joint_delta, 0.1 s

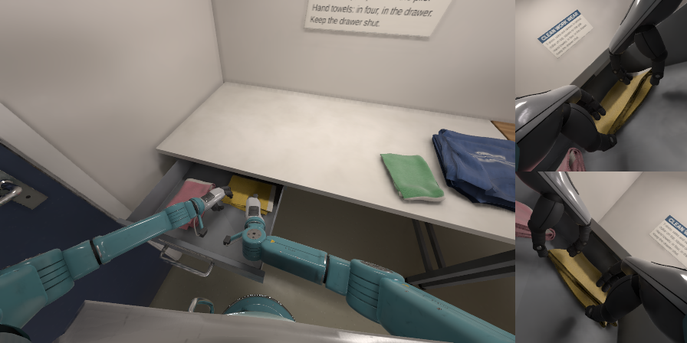R joints 35 2 -80 75 -36 -67 90, 475 56 720, 41 2 -91, 91 5 41, 40, tips 15 19 125, 21 74 125, 4 74 126. L joints 26 42 -56 89 3 -11 42, 501 172 719, 34 -22 -92, -77 49 -40, 40, tips 15 -19 124, 21 -74 125, 4 -75 125. Torso joints 299. Base. Head 5 50. Camera 148 7 1350, 64 6 -77, 9 -100 0

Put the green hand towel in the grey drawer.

R494506505547515469468499t500500500i500500500m500500500 L491527502552507468504499t501500500i500500500m499500500 B500500500
